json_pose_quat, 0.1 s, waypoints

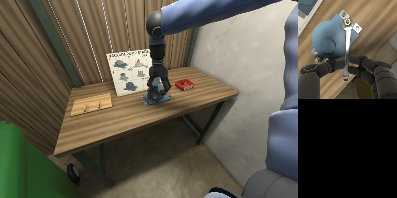R 637 -200 93, -7 -7 -100, -69 -72 10, 5, tips 0 -16 159, 15 11 161, -15 12 161. Base. Head -13 39. Camera 139 -24 473, 76 -17 -63, -22 -98 0
{"arm": {"position": [0.637, -0.200, 0.093], "rotation": [0.045, 0.928, -0.370, -0.020], "gripper": 0.005, "thumb": [0.000, -0.016, 0.159], "index": [0.015, 0.011, 0.161], "middle": [-0.015, 0.012, 0.161]}, "base": [0.000, 0.000, 0.000], "head": [-0.223, 0.680]}

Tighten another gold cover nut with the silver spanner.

{"arm": {"rotation": [0.045, 0.928, -0.369, -0.019], "gripper": 0.000, "thumb": [0.000, -0.003, 0.152], "index": [0.015, -0.003, 0.152], "middle": [-0.015, 0.002, 0.154]}, "head": [-0.214, 0.679]}
